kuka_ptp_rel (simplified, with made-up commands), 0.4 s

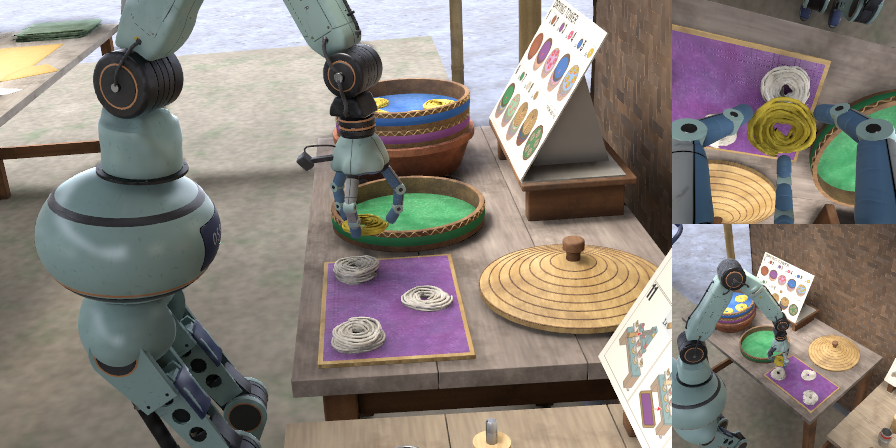R joints 24 22 122 5 29 -100, 358 -165 108, 0 -1 -100, 31 95 -1, 72, tips 0 -45 146, 38 21 146, -38 22 146. Torso joints 287. Base. Camera 387 -1579 690, -5 92 -38, 100 2 -8

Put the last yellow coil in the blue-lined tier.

PTP_REL {A1 -12.69, A2 -5.51, A3 1.22, A4 -3.36, A5 3.73, A6 15.62}
GRIP(57.2)
SET_thumb({thumb_x 0.0, thumb_y -2.1, thumb_z 0.1})
SET_index({index_x 2.0, index_y 0.1, index_z 0.0})
SET_middle({middle_x -1.1, middle_y 1.1, middle_z 0.0})
